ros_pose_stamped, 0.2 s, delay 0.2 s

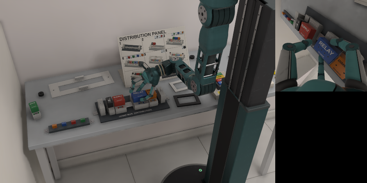R 301 -275 76, 64 0 -77, -77 0 -64, 60, tips 0 -38 153, 33 19 152, -33 19 153. Base. Camera 640 971 1159, -20 -74 -64, -96 28 -2
pose: {position: {x: 0.3010, y: -0.2746, z: 0.0762}, orientation: {x: -0.664, y: 0.667, z: -0.239, w: 0.240}}
gripper: {position: 0.0596}
thumb: {thumb_x: 0.0000, thumb_y: -0.0375, thumb_z: 0.1529}
index: {index_x: 0.0332, index_y: 0.0192, index_z: 0.1525}
middle: {middle_x: -0.0332, middle_y: 0.0192, middle_z: 0.1525}
base: {forward: 0.0000, left: 0.0000, turn_left: 0.000}

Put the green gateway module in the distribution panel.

pose: {position: {x: 0.3031, y: -0.3013, z: 0.1077}, orientation: {x: -0.683, y: 0.643, z: -0.236, w: 0.255}}
gripper: {position: 0.0670}
thumb: {thumb_x: 0.0000, thumb_y: -0.0415, thumb_z: 0.1529}
index: {index_x: 0.0362, index_y: 0.0212, index_z: 0.1525}
middle: {middle_x: -0.0362, middle_y: 0.0212, middle_z: 0.1525}
base: {forward: 0.0001, left: 0.0000, turn_left: 0.000}
